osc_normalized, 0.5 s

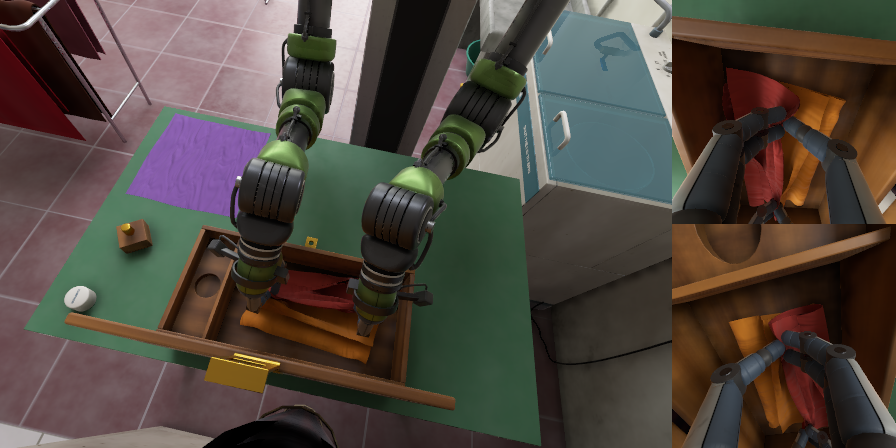R 672 -181 51, 0 0 -100, -99 13 0, 0, tips 0 -8 145, 12 6 145, -12 6 145. L 671 -4 54, 0 0 -100, 100 1 0, 0, tips 0 8 145, 12 -6 145, -12 -6 145. Base. Camera 833 -68 651, -48 -3 -88, -20 98 8

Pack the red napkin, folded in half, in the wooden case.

[0.199, 0.002, -0.020, -0.030, -0.126, 0.013, 1.00, 0.000, 0.000, 0.000, 0.000, 0.000, 0.000, 0.000, 0.000, 0.000, 0.198, 0.006, -0.023, 0.012, -0.130, 0.001, 1.00, 0.000, 0.000, 0.000, 0.000, 0.000, 0.000, 0.000, 0.000, 0.000, 0.000, 0.000, 0.000]
